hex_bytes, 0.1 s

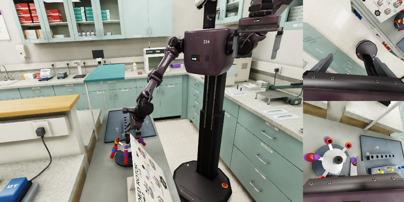R -164 495 847, -56 76 33, -15 -49 86, 14. L 354 76 599, 0 100 0, -72 0 70, 110. Base. Camera 684, -2 36 93, 100 5 0

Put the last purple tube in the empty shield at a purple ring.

7C9807856800800800ED1800800800800800800000800800800
